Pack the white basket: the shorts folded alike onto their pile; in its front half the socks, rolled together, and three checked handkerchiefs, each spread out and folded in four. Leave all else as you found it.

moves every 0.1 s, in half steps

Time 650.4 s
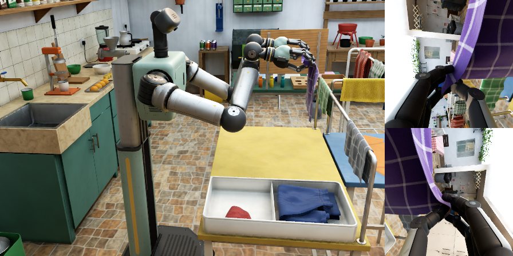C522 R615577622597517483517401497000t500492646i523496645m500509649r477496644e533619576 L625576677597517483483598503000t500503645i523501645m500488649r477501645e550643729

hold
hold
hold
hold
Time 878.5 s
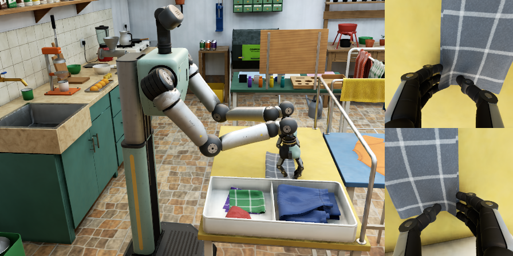C522 R605705624512599498598488483033t500473645i523526647m500523647r477524647e512665617 L616705680512599497402512517033t500527646i523476647m500476647r477474647e530664717

R502498499497500490500i500505500 L503496500498500488500m500493499
R502496499498500491500m500504500 L502498499498500491500
R502496499499500493500 L502496499499500493500
R504496499499500493500i500501500 L503496500499500493500
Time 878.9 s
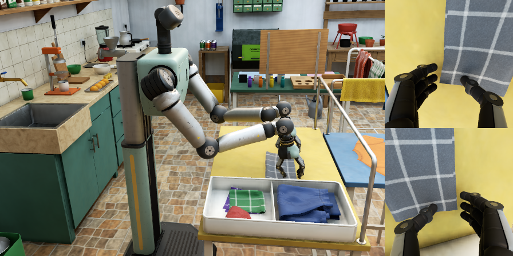C522 R606705623519598497597481483046t500468645i523530647m500531647r477531647e509667617 L617705680519598496403519517046t500533645i523469647m500469646r477469647e528665718

R504496499498500494500 L504496499498500494500
R504496499498500494500 L504496499498500494500
R504496499498500494500 L504496499499500493500
R506496501501500494500 L506496501499500493500
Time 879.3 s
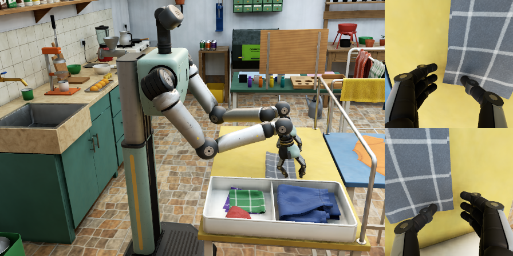C522 R607704623524597496596476483046t500467645i523531647m500531647r477531647e508667617 L618704680524597495404524517046t500533645i523469647m500469646r477469647e526666718

R506496501501500494500 L506496501499500496500
R507496499498500494500 L506496498499500496500
R506496498498500494500 L507494497499500493500
R506496498499500493500 L507496499499500493500
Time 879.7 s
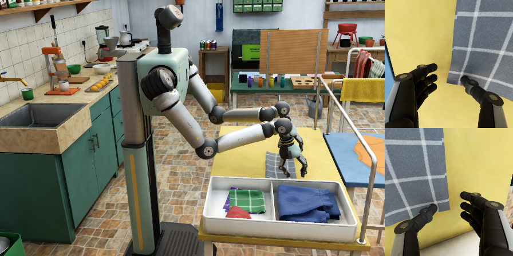C522 R609704623528596495594472483046t500467645i523531647m500531647r477531647e508668618 L620704679528596495406528516046t500533645i523469647m500469646r477469647e526667717

R506496498499500493500 L507496499498500494500
R507494499498500494500 L507494499498500494500
R507496499498500494500 L504496499501500494500
R504498499499500496500 L504498499501500494500
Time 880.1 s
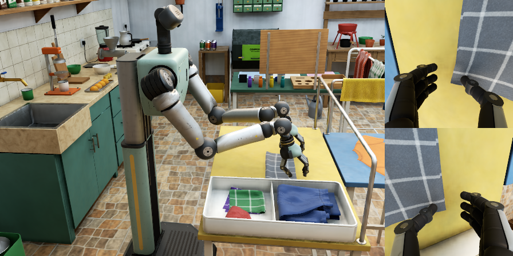C522 R611703622532595494593467483046t500467645i523531647m500531647r477531647e507668618 L622703679532595494407532516046t500533645i523469647m500469646r477469647e525667717

R500498500500500497500
hold
hold
R497474500 L496478501499502496500t500499500i500501500r500501500
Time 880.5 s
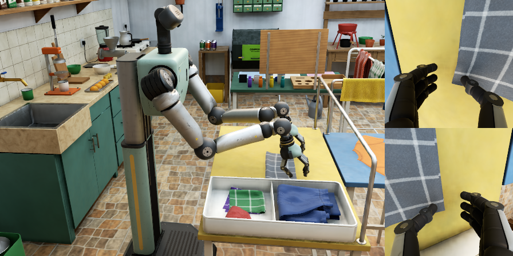C522 R612703622533594495593466483046t500467645i523531647m500531647r477531647e507668619 L623703679533594494407534516046t500533645i523469647m500469646r477469647e525667717

R494454499499498498500 L495458504498502494500
R493458498497494500500 L494458505499500493500
R493476498497488503500 L495462507498498491500
R493486498495478507500 L490468510498500491500
